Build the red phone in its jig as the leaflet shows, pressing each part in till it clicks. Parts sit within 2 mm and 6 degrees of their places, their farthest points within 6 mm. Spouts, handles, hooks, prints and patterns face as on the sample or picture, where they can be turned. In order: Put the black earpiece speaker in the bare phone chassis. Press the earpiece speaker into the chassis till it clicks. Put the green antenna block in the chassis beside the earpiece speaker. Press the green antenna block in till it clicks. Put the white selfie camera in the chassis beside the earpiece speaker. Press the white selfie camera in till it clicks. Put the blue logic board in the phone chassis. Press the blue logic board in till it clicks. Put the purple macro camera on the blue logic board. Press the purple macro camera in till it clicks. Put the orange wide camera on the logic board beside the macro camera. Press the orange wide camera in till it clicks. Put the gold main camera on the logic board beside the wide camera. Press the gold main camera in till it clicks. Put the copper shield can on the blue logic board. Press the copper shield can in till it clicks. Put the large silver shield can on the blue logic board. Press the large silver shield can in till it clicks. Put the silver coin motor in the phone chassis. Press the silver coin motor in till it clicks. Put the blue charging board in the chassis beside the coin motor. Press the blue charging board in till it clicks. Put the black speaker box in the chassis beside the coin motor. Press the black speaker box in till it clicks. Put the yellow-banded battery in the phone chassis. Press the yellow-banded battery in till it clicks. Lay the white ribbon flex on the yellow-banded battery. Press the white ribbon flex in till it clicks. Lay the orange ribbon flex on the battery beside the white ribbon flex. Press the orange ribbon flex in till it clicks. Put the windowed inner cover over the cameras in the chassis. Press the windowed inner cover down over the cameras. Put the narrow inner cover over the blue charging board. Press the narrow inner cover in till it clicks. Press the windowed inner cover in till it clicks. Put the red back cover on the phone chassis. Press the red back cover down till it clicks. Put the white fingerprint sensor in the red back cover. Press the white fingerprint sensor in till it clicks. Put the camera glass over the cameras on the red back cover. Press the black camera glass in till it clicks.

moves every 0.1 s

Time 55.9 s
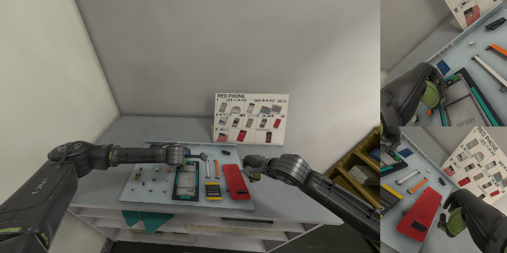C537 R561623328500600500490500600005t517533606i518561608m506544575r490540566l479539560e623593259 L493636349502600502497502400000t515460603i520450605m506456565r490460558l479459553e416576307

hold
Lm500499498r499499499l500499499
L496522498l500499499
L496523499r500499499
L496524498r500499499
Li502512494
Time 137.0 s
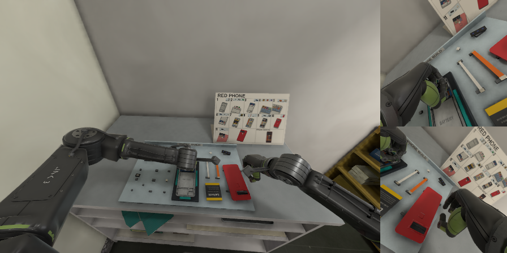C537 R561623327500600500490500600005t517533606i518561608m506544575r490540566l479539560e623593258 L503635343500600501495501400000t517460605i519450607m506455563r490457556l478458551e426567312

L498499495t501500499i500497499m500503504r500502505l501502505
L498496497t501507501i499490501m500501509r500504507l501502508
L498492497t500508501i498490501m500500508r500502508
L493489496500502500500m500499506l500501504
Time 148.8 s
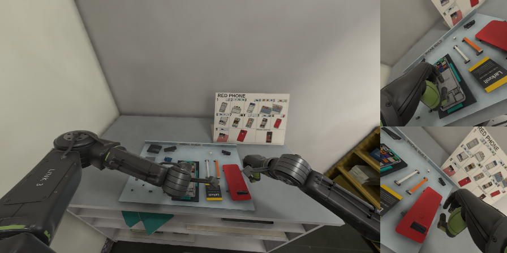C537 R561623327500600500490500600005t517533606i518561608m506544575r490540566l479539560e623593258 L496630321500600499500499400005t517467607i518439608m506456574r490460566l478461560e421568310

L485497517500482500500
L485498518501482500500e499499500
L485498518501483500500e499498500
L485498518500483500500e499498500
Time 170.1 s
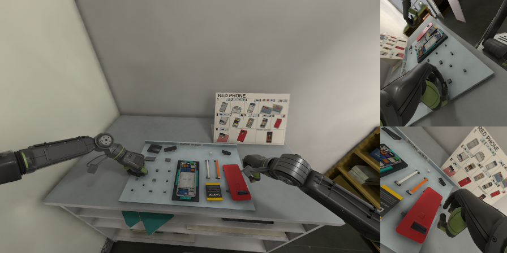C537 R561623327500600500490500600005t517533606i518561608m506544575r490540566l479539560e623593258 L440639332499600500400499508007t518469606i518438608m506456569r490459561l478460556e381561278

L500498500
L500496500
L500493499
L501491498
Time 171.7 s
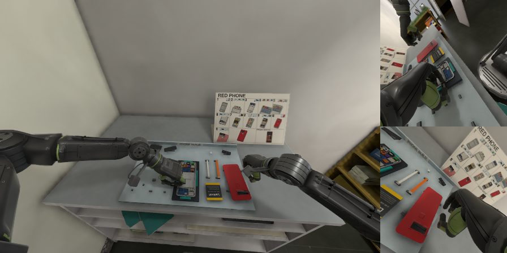C537 R561623327500600500490500600005t517533606i518561608m506544575r490540566l479539560e623593258 L486630316499600499400499505007t518469606i518438608m506456568r490459561l479460555e394555294

L542500483501499500500e531493524
L537501485e531495521
L529502488500499499500e526497516
L520502492500499499500e517499510
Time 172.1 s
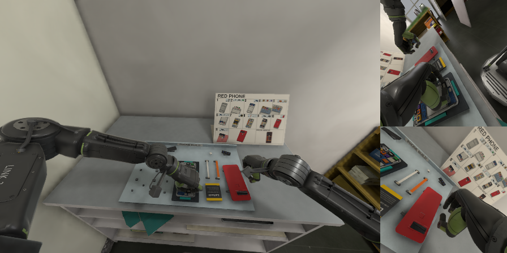C537 R561623327500600500490500600005t517533606i518561608m506544575r490540566l479539560e623593258 L500632311499600500400499504007t518469606i518438608m506456568r490459561l479460555e407553304

L510502495
L504501497
hold
hold
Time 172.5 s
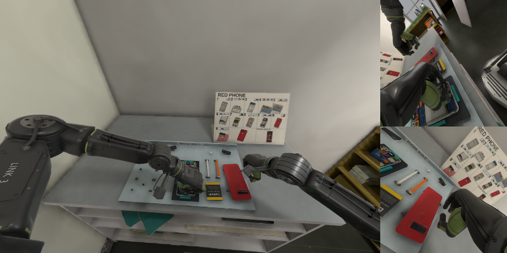C537 R561622327500600500490500600005t517533606i518561608m506544575r490540566l479539560e623593258 L503631310499600500400499504007t518469606i518438608m506456568r490459561l479460555e410552305

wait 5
L498499499
hold
hold
hold
L499501500
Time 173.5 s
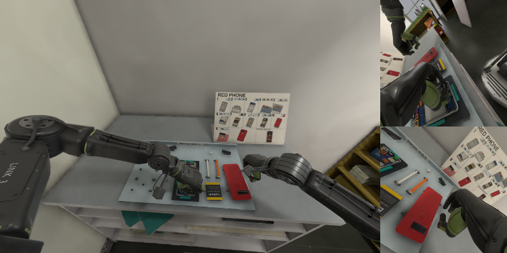C537 R561622327500600500490500600005t517533606i518561608m506544575r490540566l479539560e623593258 L502631310500600500400500504007t518469606i518438608m506456568r490459561l479460555e409553305

L499503501
L499504500
L499503499
L499502499
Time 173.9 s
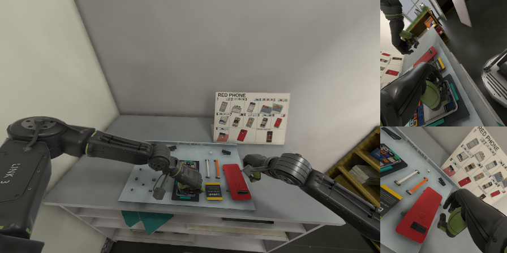C537 R561622327500600500490500600005t517533606i518561608m506544575r490540566l479539560e623593258 L502633310500600500400500504007t518469606i518438608m506456568r490459561l479460555e410554305

L499501500
hold
Lt500499499
Lt500499500i500501500
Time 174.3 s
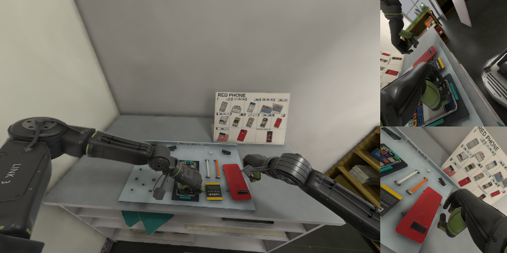C537 R561622327500600500490500600005t517533606i518561608m506544575r490540566l479539560e623593258 L502633311500600500400500504007t518469606i518438608m506456568r490459561l479460555e410554305

L498500499t500501500i500499500
Lt500503500i500497500
L499499499
L499498499499499500500
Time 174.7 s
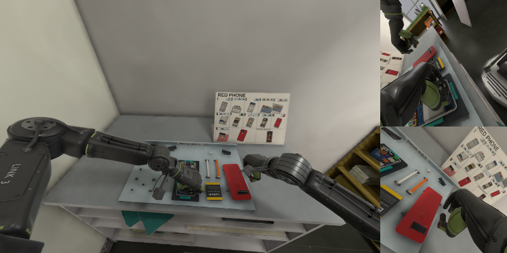C537 R561622327500600500490500600005t517533606i518561608m506544575r490540566l479539560e623593258 L502633311500600500400500504011t518472606i518436608m506456568r490459561l479460555e409554305

L499496500
L499493502m500500502r500500502l500500502
L498491503t500499500m500500504r500501503l500501503
L498493502m500500505
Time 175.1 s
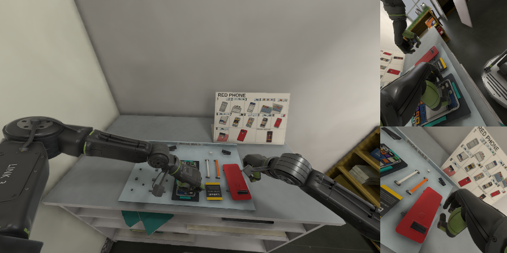C537 R561622327500600500490500600005t517533606i518561608m506544575r490540566l479539560e623593258 L501631312500600499400500503011t518472607i518435608m506456571r491460563l479460557e408553305

Lr500500502l500501502
Lr500500502
Lm500500501l500500501
L500500499500501500500t500495500i500505500
L500500499500503500500
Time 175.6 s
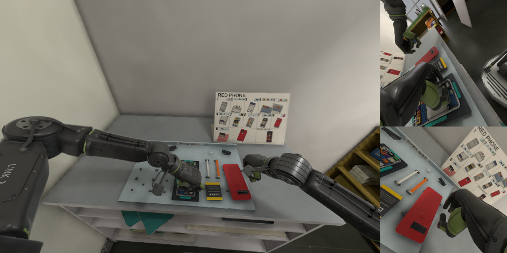C537 R561622327500600500490500600005t517533606i518561608m506544575r490540566l479539560e623593258 L501631312499600499400500504008t518469607i518437608m506456574r491460566l478461559e408553305

L500501498500506499500i501505500
L500501497500507499500t500498500i501505500
L500501497500507500500i501505500e504503502
L501501498501507500500t500499500i500505500
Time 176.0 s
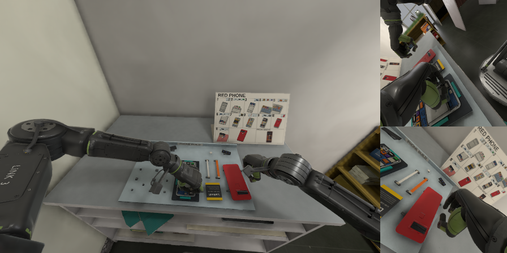C537 R561623327500600500490500600005t517533606i518561608m506544575r490540566l479539560e623593258 L502632311500600499401500515001t518466607i519443608m506456574r491460566l478461559e409556305

L501502498501507500500t500498500i500505500
L500502498500507500500t500497500i500505500
L500501498500507500500t500496500
L501501498500507500500
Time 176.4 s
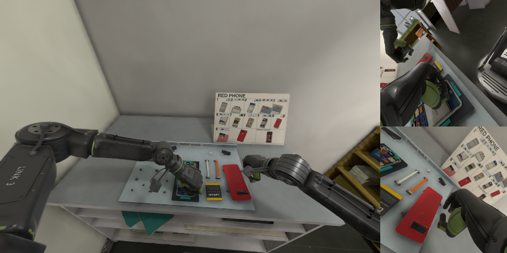C537 R561623327500600500490500600005t517533606i518561608m506544575r490540566l479539560e623593258 L502633311500600500403500525000t518462607i519448609m506456574r491460566l478461559e410558306

L500501497500506500500t500496500
L500501498500503500500t500496500i500501499
L499501499500501500500t500495499
L499502499t500497497i501505497
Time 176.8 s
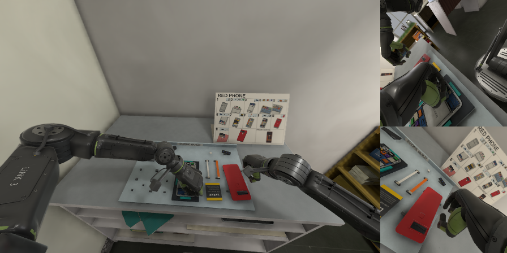C537 R561623327500600500490500600005t517533606i518561608m506544575r490540566l479539560e623593258 L502634310500600500404500529000t518459607i519447608m506456574r491460566l478461559e411559306

L499503500t500499498i501504498m500500497r499500498l501500498
L499506500t500497497i501506497r499500497
L499508499t501491494i502510494m500500497l501500497
L498511499t502485491i503514491m500500497r500500497
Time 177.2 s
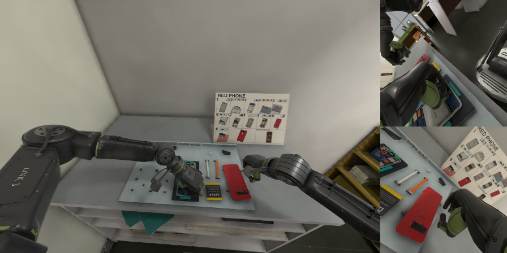C537 R561623327500600500490500600005t517533606i518561608m506544575r490540566l479539560e623593258 L503635311501600500404501529000t517460605i520450606m506456571r490460563l479461557e411560306

L498514499m500500497r500500497l500500498
L497515499m500500497l500500498e505503502
L497516499m500500497r500500497l500499498e505503502
Lm500500497l501499498e503506501
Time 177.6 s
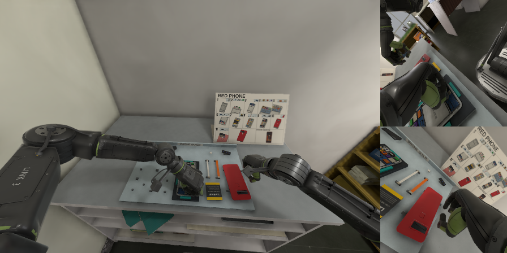C537 R561623328500600500490500600005t517533606i518561608m506544575r490540566l479539560e623593259 L503635311502600500404501529000t517461604i520450605m506456567r490460560l478460554e412560307

Lm500500497r500499497l501499498
Lm500500497l500499498
Lm500499498
L497517499m500499498r500499499l500499498
L497518499r500499499
L497519499t502485493
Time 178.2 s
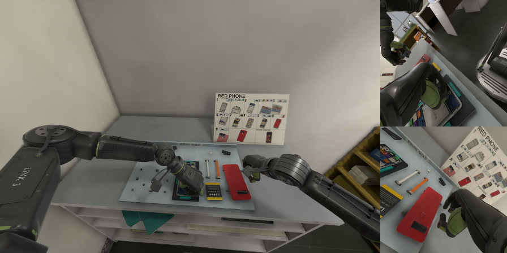C537 R561623328500600500490500600005t517533606i518561608m506544575r490540566l479539560e623593259 L503635311502600500404502529000t518461604i520450605m506455563r490458557l478458551e412561307

Lr500499499
L500500501500500500500r500499499
Li502512494r499498499
Li503513492
hold
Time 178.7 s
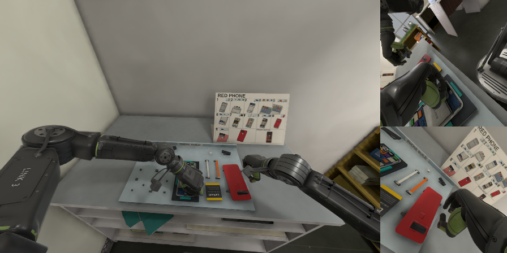C537 R561623327500600500490500600005t517533606i518561608m506544575r490540566l479539560e623593258 L503635311502600500404502529000t517460606i520450607m506455563r490457556l478458551e411561306

hold
L498502498500500502500
L496502498500500503500i503512491
L496501498t502491494i502506495m500500502r500501502l500501501
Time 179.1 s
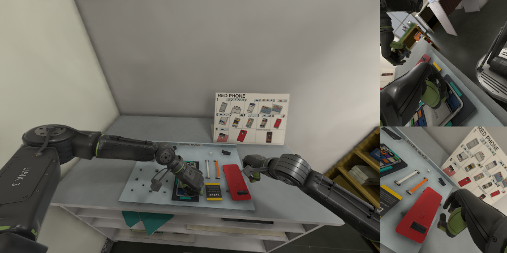C537 R561623327500600500490500600005t517533606i518561608m506544575r490540566l479539560e623593258 L503635311501600500404501529000t517460606i519450607m506455563r489457556l478458551e411560306

R499499499500501500500 L497499498t501502499i500495499m500501507r500502505l501501503
R496497498500505500500 L498495498t500510501i498486501m500500507r501504507l501502507
R493496497500510500500 L498490499t500511503i498486502m500501509r500502508l500502505
R486496494500515500500 L496488500500495500500t500509502l500501503
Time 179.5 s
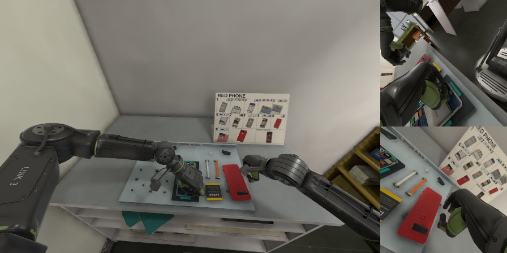C537 R560622327500600500498500600005t517533606i518561608m506544575r490540566l479539560e621595260 L502633310500600500404500529005t518467606i518439607m506456570r490460563l479460556e411559306

R478498491500518500500 L492487501500490500500t500504500l500500502
R468501489500519500500 L484487504501485500500t500501499e482482490
R463503487500518499500 L477488507501483500500m500500501r500500501e477481486
R465504487500515499500e462517530 L475491507500485500500l500500502
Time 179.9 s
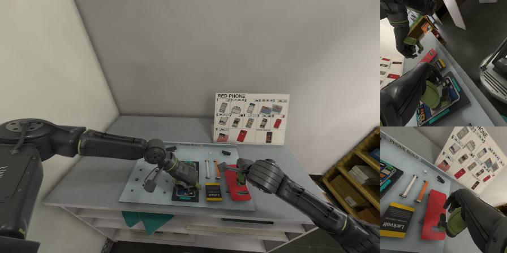C537 R548623322500600500525500597005t517533606i518561608m506544575r490540566l479539560e607605270 L496628312499600500400499509010t518471606i517435608m506457574r490460566l478461558e404552302

R469504489500511500500e482487536 L477494506500489500500
R473504491499510500500e497457546 L480494505500490500500
R476505491499511500500e493441551 L479494506500489500500l501500500
R473508489499514501500e477439552 L471494509500487500500
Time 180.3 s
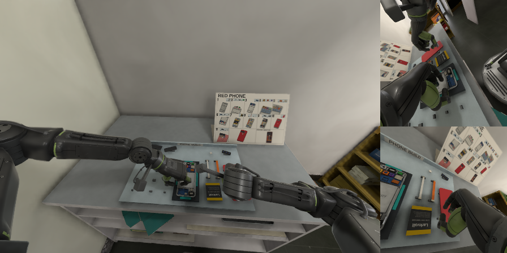C537 R536625318500600500541500591005t517533606i518561608m506544575r490540566l479539560e600591289 L487626315500600500400500492010t518471606i517435608m506457574r490460566l478461560e395550295

R471509488499517500500e463446548 L464494510500484500500
R476509489499519500500e458460536 L461495510500482500500
R483508492499519500500e463473524 L461495512500481500500
R491506495499519500500e473483515 L461496511500482501500
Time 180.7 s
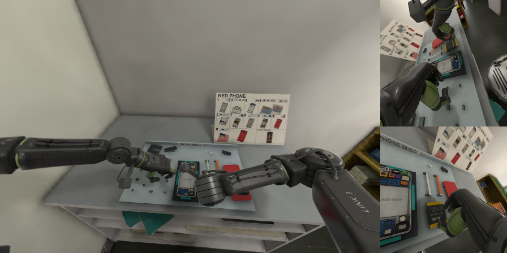C537 R526629313501600500563499577005t517533606i518561608m506544575r490540566l479539560e584573304 L471624320500600500406500466010t518471606i517435608m506457574r490460566l479461559e384549281

R498502498499520500500t500493500i499507500e480485510 L462495512500482501500
R501500499500523500500t498482504i497519503e483485508 L462496512500481500500
R500500499500523501500t497483505i497519505e484483507 L465497510500483500500
R499500499500514500500t498486505e486474507 L479498505500490501500
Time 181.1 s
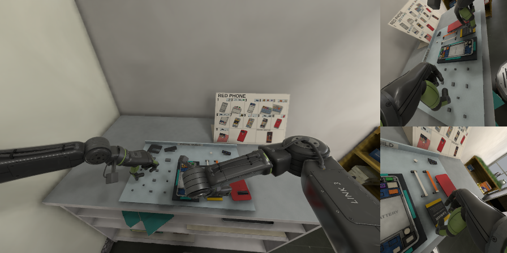C537 R525630313501600500585500553027t516518609i516577611m506544575r490540566l479539560e576566308 L454622325500600499418500442010t518471606i517435608m506457574r490460566l479461559e376551268

R500499499t499494502e487465506 L494499502501497501500
Ri500501500e486459504
R502499499t500499500e485457502
Re479459499
